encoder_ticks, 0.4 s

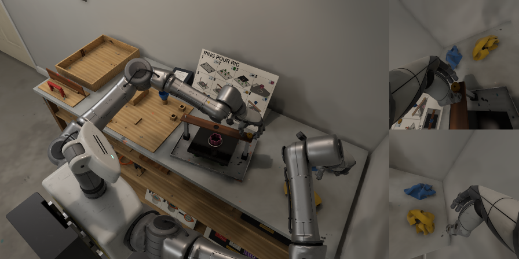R joints 63 97 -31 111 80 -93 58, 567 -521 1202, 1 0 -100, 89 -45 0, 46, tips 14 20 134, 25 82 135, 6 82 135, -11 43 71. L joints 112 24 -93 85 92 -43 37, 664 -193 1044, 0 2 -100, -61 79 1, 36, tips 14 -25 134, 25 -76 135, 7 -78 135, -11 -44 65. Torso joints 647. Base. Camera -76 -501 2002, 49 41 -77, 63 -77 0
2760,3147,1697,3312,2954,987,2707,46,14,20,134,25,82,135,6,82,135,-11,43,71,3320,2323,988,3019,3100,1553,2474,36,14,-25,134,25,-76,135,7,-78,135,-11,-44,65,647,0,0,2048

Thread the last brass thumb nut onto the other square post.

2760,3147,1697,3312,2954,987,2707,46,13,20,134,25,81,136,6,82,135,-11,43,71,3326,2325,996,3015,3110,1544,2467,36,15,-24,134,25,-76,135,7,-76,135,-11,-44,71,647,0,0,2048
